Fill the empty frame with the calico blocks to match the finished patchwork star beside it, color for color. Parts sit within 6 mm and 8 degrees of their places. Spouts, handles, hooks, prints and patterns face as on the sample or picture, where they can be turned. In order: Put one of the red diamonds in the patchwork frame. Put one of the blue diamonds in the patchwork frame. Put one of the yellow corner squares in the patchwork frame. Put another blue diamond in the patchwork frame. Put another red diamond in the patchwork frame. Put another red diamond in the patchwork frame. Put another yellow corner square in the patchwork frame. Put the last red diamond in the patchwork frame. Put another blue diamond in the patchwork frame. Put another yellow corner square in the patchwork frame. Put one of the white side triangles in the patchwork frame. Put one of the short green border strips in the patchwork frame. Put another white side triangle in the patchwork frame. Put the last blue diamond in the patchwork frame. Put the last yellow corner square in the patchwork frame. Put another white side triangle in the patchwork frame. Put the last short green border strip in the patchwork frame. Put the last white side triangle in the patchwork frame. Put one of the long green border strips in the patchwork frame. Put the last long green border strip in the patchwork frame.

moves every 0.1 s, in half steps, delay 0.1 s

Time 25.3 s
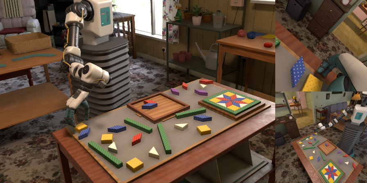C524 R429647513500600500427500432054t515512624i524582625m507581625r490540566l478539560e408608602

R499518502
hold
hold
R499496502
hold
hold
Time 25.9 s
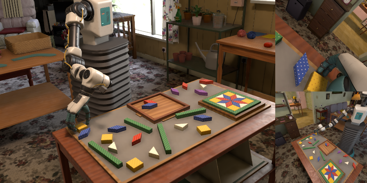C524 R429652513500600500427500432054t515512624i524582625m507581625r490540566l478539560e409608602

Rt500506500i500495500m500495500
R499498504
Ri500495500m500495500
Rt500504500i500495500m500495500
R501496502t500504500i500495500m500495500
Rt500499500
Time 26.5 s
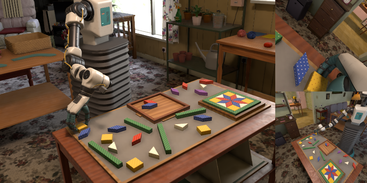C524 R429652513500600500427500432043t515517624i524576625m507576625r490540566l478539560e409609603

R501490502t500504500i500499500m500499500
R499482502t501509499i499498500m500498499r500500498l501501498
R499468502t501513498i499497499m500497499r500500497
R501458504499498502500i499496499l501501497
R512452514499490502500t500512498i500493499m499493498r500500497
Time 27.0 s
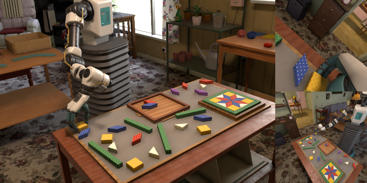C524 R430650513500600500427500432040t515519624i524575626m507575625r490540564l479540558e409608602

R528450525500482500500r500500497l501500498
R549458540500470500500l500500498
R566466551500460500500i499493499r500500497l500500498
R579478563500450500500
R588480570500446500500r500501497l500501498
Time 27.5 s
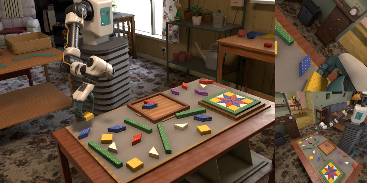C524 R438640520500600500441500419040t515519624i524574626m506574625r490540560l479540555e406610604

R591488573500444500500
R593490573500442500500
R592494571500442500500r500501498l500501498
R592496571501444498500
R592500571501444498500
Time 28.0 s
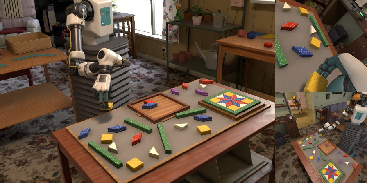C524 R461637537499600499485499401040t515519624i524574626m506574625r490541557l478541552e412619616

R592502571502444501500r500502499
R592504571500442500500
R590506570500442500500
R581512566501448498500
R573514557501456498500
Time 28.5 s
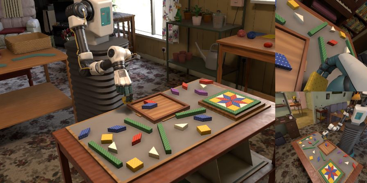C524 R483639554499600499533500406040t515519624i524574626m506574625r490543556l478542551e424624629

R556514544501466498500
R538514532500476500500
R520510518500486500500
hold
hold
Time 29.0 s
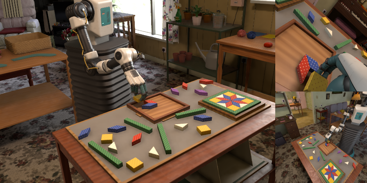C524 R496643563500600500557500418040t515519624i524574626m506574625r490543556l478542551e431625636

hold
hold
R499504502
R499512502
R499520502500498500500
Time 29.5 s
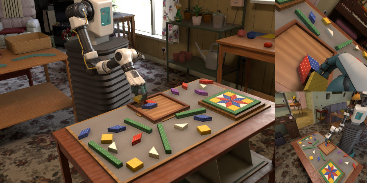C524 R496644563500600500558500418040t515519624i524574626m506574625r490543556l478542551e431625636

R499522502
R501518504
R500512506
hold
hold
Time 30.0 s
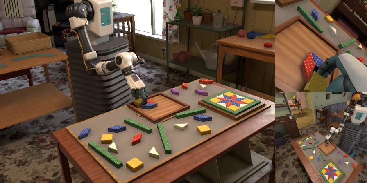C524 R496649564500600500559500419040t515519624i524574626m506574625r490543556l478542551e430626637

hold
R501498502t500509499i500495499m500495499
Rt500503500i500498500m500498500
R499498502t500499500i500501500m500501500
R499496502498502499500t500497500i500504500m500504500
R497494503492500493500t500496500i500505500m500505500
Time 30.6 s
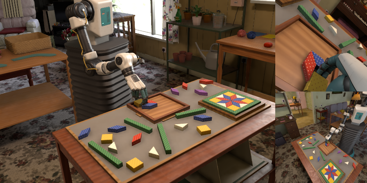C524 R496649564500600500558500419042t515517625i524575626m506575625r490543556l478542551e429626638

R496492505484500489500t500497500m500503500
R494490507479500486500r500498504l501498502
R496490505479500486500l501498503
R506494495486500490500r500499504
R513496485r500500502l500499502
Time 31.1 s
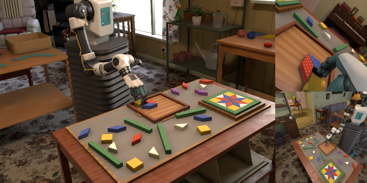C524 R496648564509599486558483420049t515514625i524579626m506579625r490541559l479540553e425628643

R516498480r500500502l500500502
R515498484r500500502l500500502
hold
R504494499r500500502l500500502
R499492504
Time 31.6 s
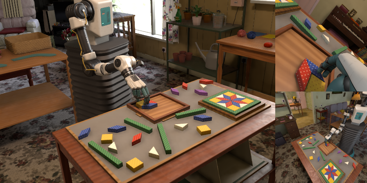C524 R499648560510598486557482420050t515514625i524579626m506579625r490541562l478540556e427627641

R497488503t500501500r500500502l500500502
R499486504505500504500
R499488502508500507500r500500502l501500502
R502490501
Rr500499501
